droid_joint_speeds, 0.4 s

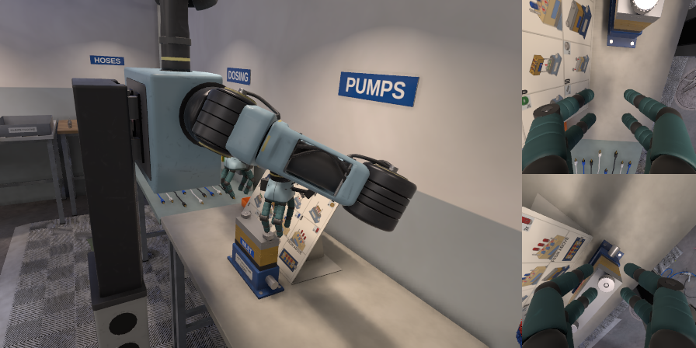R joints 63 43 -86 137 -114 95 57, 282 -95 1008, 0 0 -100, -81 -59 0, 38, tips 18 -27 131, 19 27 131, -19 23 130, -19 -24 130. L joints 97 64 -120 140 -106 72 -98, 300 196 997, 0 -1 -100, -100 -7 1, 37, tips 19 27 131, 19 -27 131, -19 -26 131, -19 26 131. Torso joints 806. Base. Camera -144 -723 1410, 48 82 -32, 87 -49 5

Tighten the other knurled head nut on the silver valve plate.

[0.10, 0.60, 0.29, -0.03, 0.35, -0.05, -0.62, 0.66, 0.000, 0.000, 0.000, 0.000, 0.000, 0.000, 0.000, 0.003, 0.001, 0.000, 0.000, 0.000, -0.05, 0.05, -0.03, -0.04, -0.06, -0.04, -0.07, 0.66, 0.000, 0.000, 0.000, 0.000, 0.000, 0.000, 0.000, 0.000, 0.000, 0.000, 0.000, 0.000, 0.000, 0.000, 0.000, 0.000]
